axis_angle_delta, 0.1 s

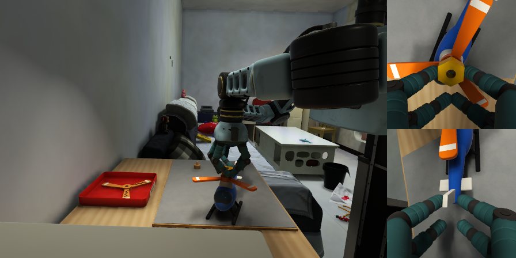R 330 -151 853, -3 62 -79, 90 -33 -30, 13, tips 19 -15 131, 19 15 131, -19 15 131, -19 -15 131. L 389 20 896, 0 0 -100, -100 -2 0, 26, tips 19 20 130, 19 -22 131, -19 -6 126, -19 6 126. Base. Camera 516 612 1114, -5 -98 -18, -100 5 3

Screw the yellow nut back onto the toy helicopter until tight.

right position: 0.0 0.0 0.0; gripper: 1.3; thumb: 0.0 0.0 0.0; index: 0.0 0.0 0.1; middle: 0.0 0.0 0.0; ring: 0.0 0.0 0.0
left position: 1.3 -0.4 0.1; rotation: 0.00 0.00 -1.00 38.5; gripper: 1.1; thumb: 0.0 -1.3 -0.5; index: 0.0 2.1 -0.8; middle: 0.0 0.4 -0.2; ring: 0.0 -0.4 -0.1
base: 0.0 0.0 0.0
